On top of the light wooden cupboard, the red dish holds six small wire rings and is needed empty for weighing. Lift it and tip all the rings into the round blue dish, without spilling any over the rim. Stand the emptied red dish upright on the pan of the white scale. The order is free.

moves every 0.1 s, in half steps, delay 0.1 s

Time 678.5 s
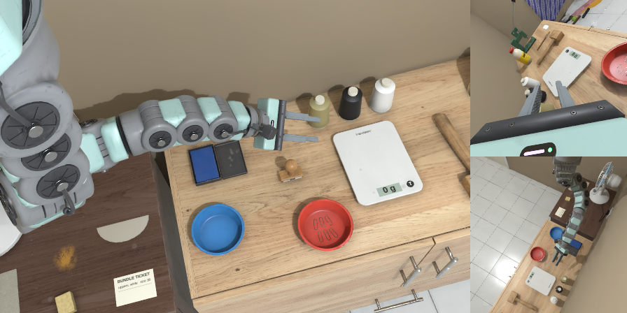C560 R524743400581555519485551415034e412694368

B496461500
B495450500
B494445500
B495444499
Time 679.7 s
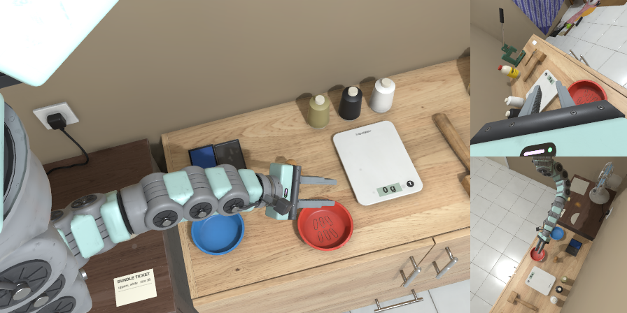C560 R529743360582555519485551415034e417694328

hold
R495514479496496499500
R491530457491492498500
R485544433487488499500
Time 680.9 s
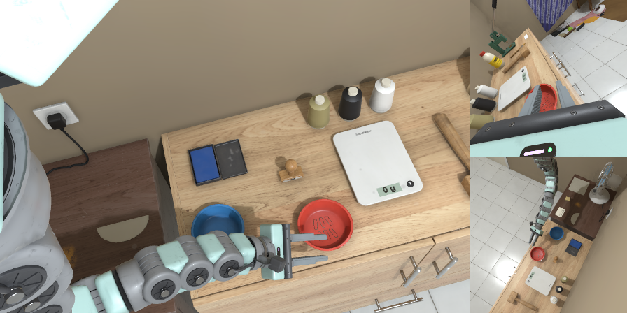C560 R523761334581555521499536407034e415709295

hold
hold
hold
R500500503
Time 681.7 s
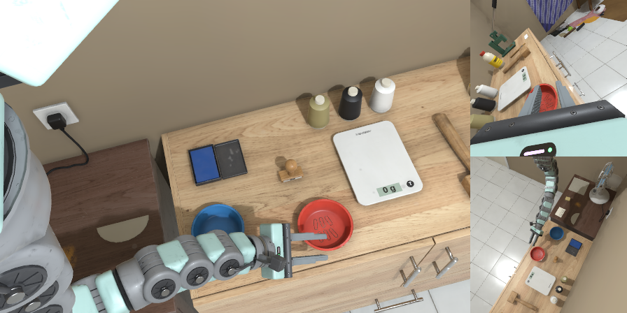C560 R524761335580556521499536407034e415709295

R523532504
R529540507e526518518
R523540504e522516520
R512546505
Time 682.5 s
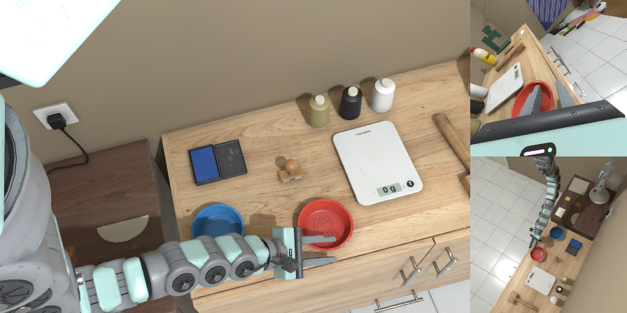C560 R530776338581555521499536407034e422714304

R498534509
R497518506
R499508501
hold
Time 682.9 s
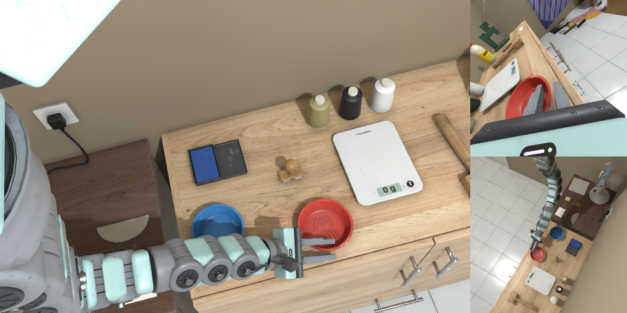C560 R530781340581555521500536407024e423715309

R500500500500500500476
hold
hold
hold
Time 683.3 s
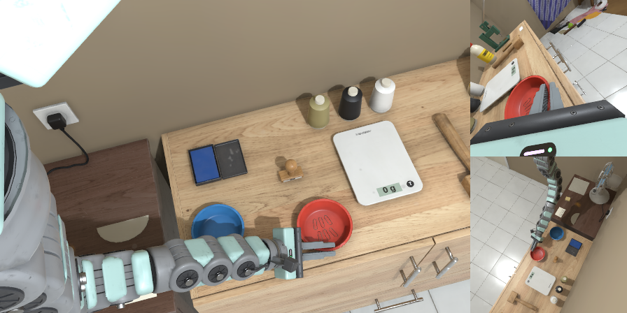C560 R530781340581555521500536407008e423715309

R500502500
hold
hold
R499486501501502501500
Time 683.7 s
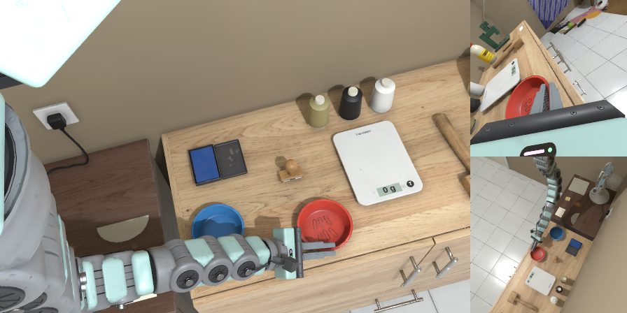C560 R530781340581555521500536407007e424715309

R497472500504504501500
R494462500506504503500
R493460502507506501500
R492466500506506500500
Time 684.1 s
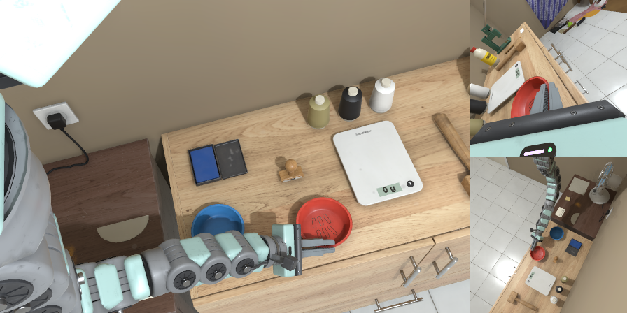C560 R529775340580556522497539408007e422714305

R490470502506504500500
R496480502503502500500
hold
hold
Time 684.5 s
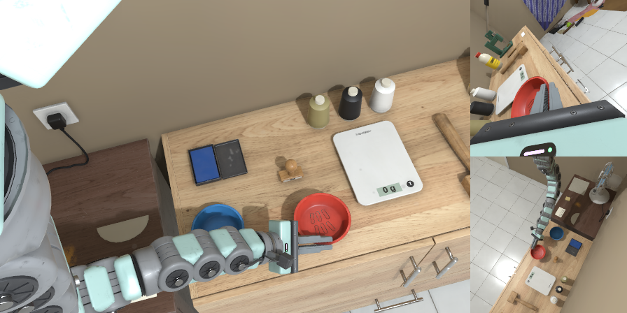C560 R527770340580555521495542409007e419712304

hold
hold
R486484495494492497500
R470468492486484495500
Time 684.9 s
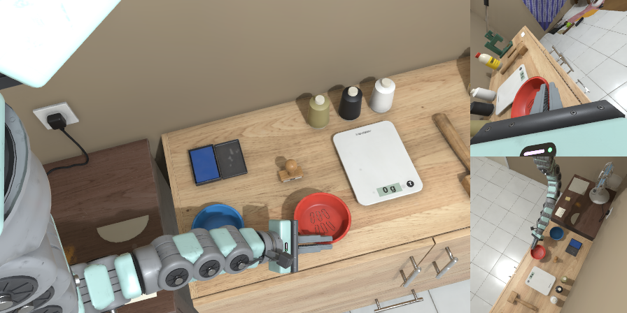C560 R527770340581555521495542409007e419712305

R457456488478478494500
R453454490475476491500e465478444
R448458486474474490500
R446464491474474490500
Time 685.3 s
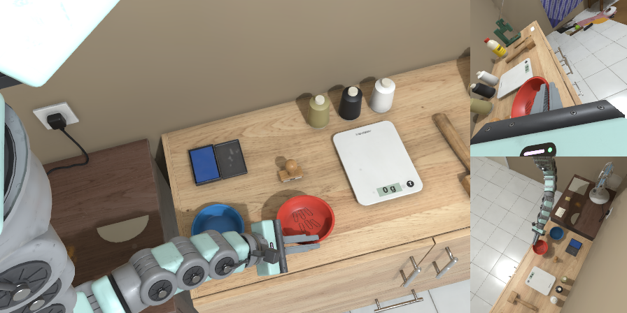C560 R518761338579556526512527404007e414709292

R446468489474472490500
R444472493474472490500
R443476494474472490500
R443480497473472492500
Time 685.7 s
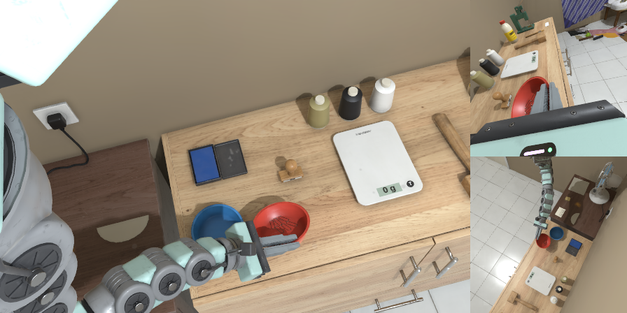C560 R506755336576557531533507406007e409704279

R442484496473472492500e470470468
R442486496473472492500
R442490499475474491500
R448494498475476491500e471458487
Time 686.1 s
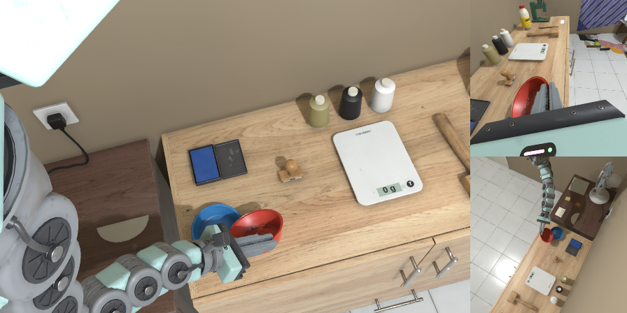C560 R495752336573559534549490413007e403698271

R455498500481480494500
R469500499486484495500
R482500500491490498500e495486493
Re503498494
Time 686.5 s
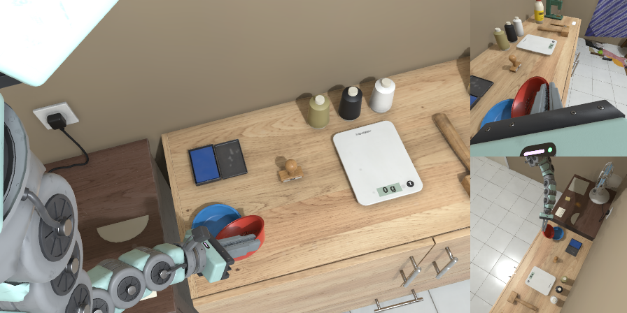C560 R486751336571560537560476424007e398690269

R501500499500500500500
hold
hold
R499496507494494495500e514508491
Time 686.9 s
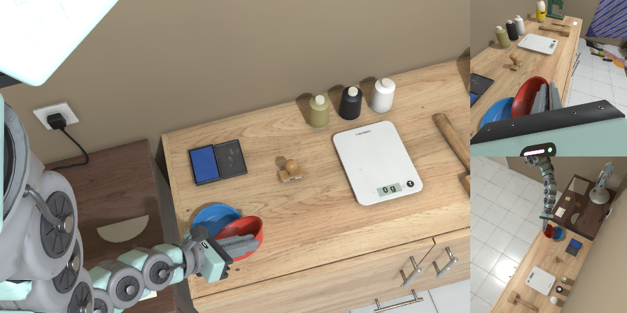C560 R485751336570561537561474425007e398690269

R499492516487488491500e530512481
R500490524482482484500
R499490528479480481500
R492490533479478481500
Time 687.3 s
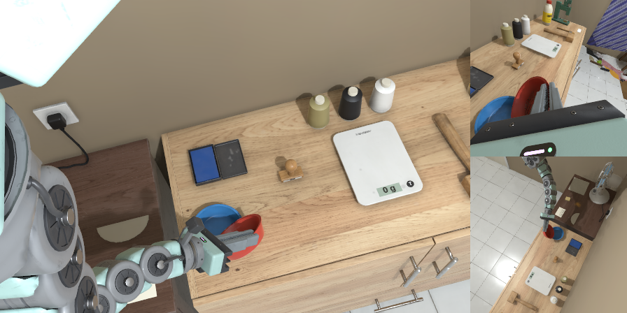C560 R486750338571559538565464433007e403692266

R492490530481476480500
R489492527480476477500
R486494528480476477500
R483494528483476477500
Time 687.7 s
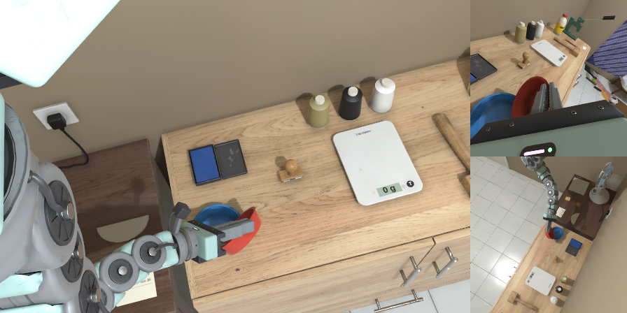C560 R483748346574553542567443453007e406695266

R482496526483476477500
R477496525485476475500
R476494524486476474500
R474494520487476475500
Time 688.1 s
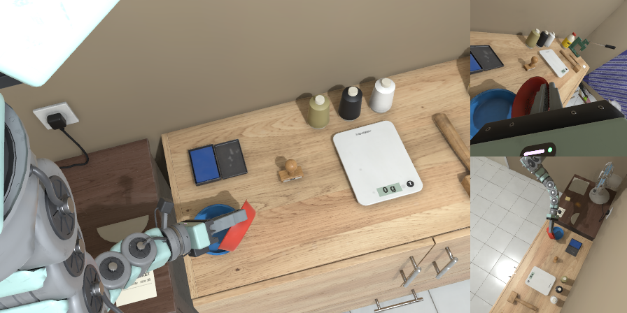C560 R479747351575545549562426473007e409698264

R474496520487478475500e508510488
R471498517490478475500e508512488
R470500516490478475500
R474500511492480476500
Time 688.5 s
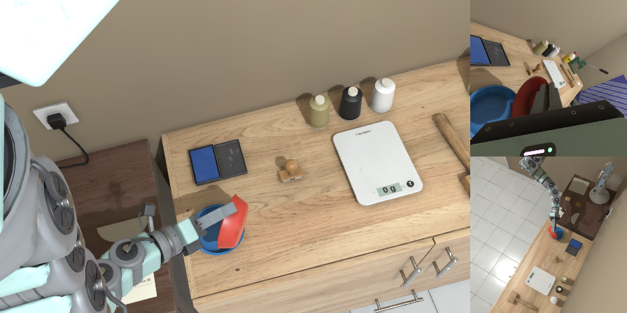C560 R473746355574535557550414488007e412701261

R475502507493482478500
R475502504495482479500
R478500504496484480500
R478502504496484480500
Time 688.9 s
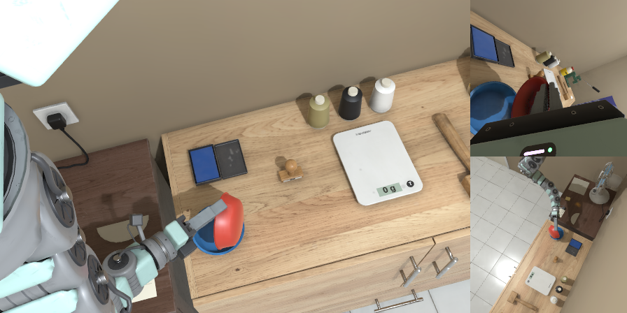C560 R468746357571526566536407498007e417704258

R477504501496484480500
R477504498497484479500
R476502500499484480500
R479506500498486482500
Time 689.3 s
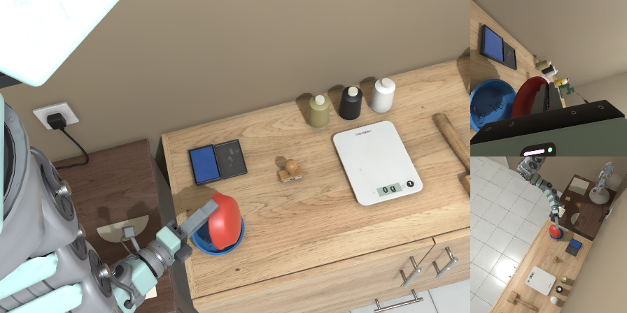C560 R463747357565517574521402504007e423707255

R486504498499490486500
R492502500500494492500
hold
hold
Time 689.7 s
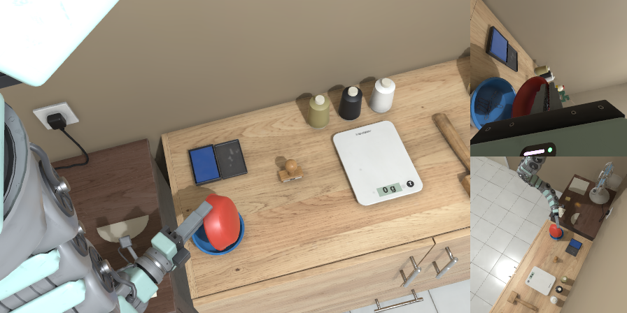C560 R461748357562512578512401505006e426709254

R500500500
hold
R506494500503502503500
R517484502510508509500
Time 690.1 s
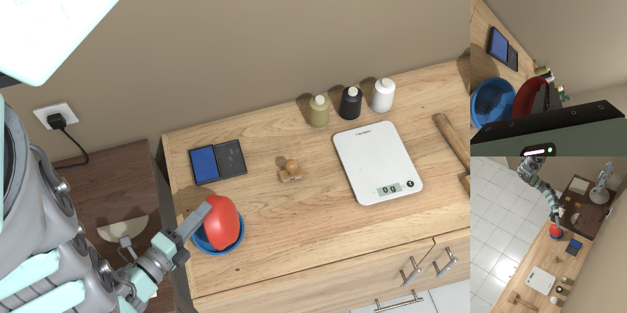C560 R460748357562512578512401506006e426709254

R530476503519512515500
R540470504524516519500
R548470503527518521500
R551470506527520521500
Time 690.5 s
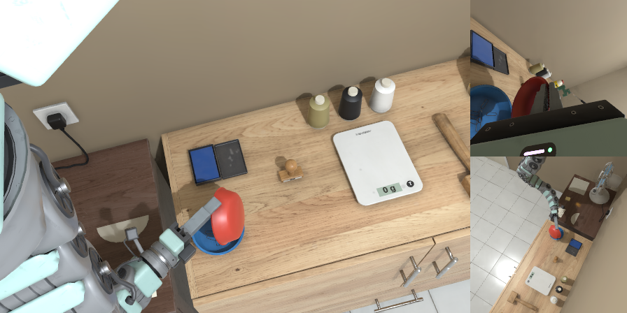C560 R466743357566510574522403493006e427709255

R556476507527520521500
R556482507527520521500
R558486507527518521500
R559488510527518524500
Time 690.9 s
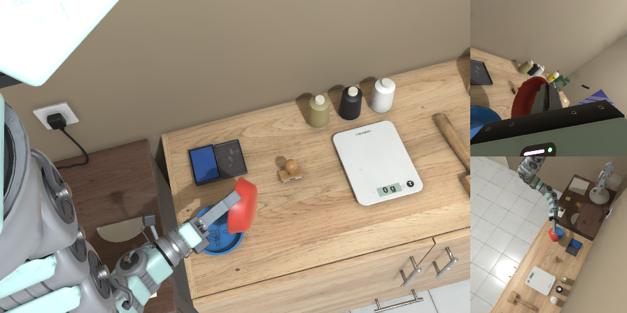C560 R479738359576507565536412468006e428710260

R561492510527520524500
R562494512528520523500
R563498514527520521500
R564500512525518523500
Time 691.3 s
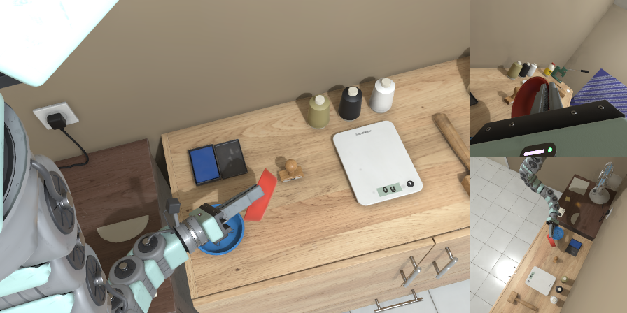C560 R490737360582508557543425449006e431711267

R564502512527518524500
R564502512527518524500
R563502517525518523500
R563504519527518524500
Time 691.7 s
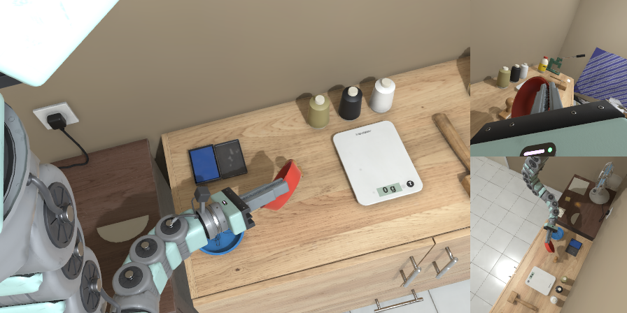C560 R504737363587512547545444430006e434713275

R563508519527518524500
R565512518525518523500
R563514519525518523500
R562514521527518524500
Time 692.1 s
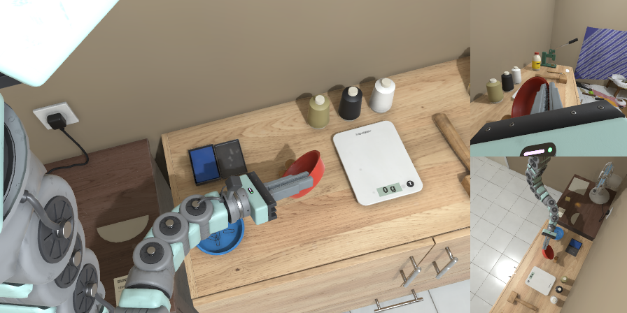C560 R519739367591519537541469414006e437714286

R559518521527518524500
R561522522527518524500
R558526522527518524500
R556528521525518526500
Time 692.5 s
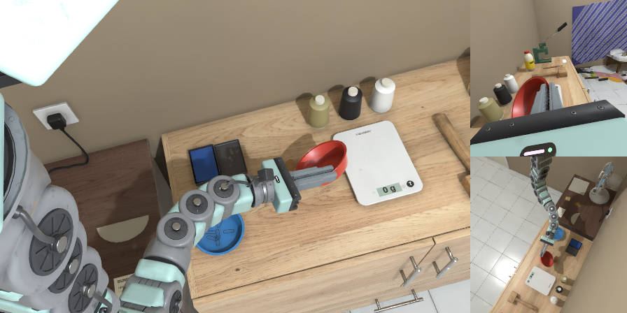C560 R531742371592526530533491406006e441714299

R555528525525518526500
R554532527527518524500
R552536526527516524500
R552538526527516524500
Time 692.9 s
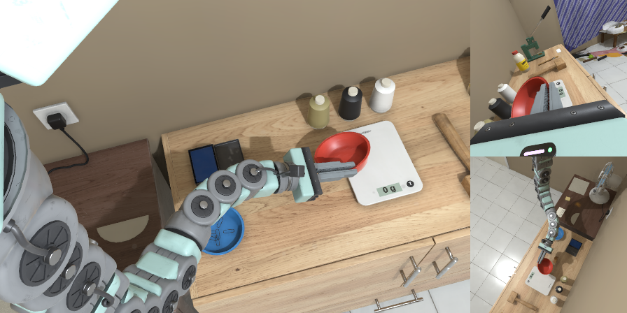C560 R543748376590536523520514403006e447713312

R555542531528518525500
R554550535527518527500
R556558537524516524500
R556570534521514522500
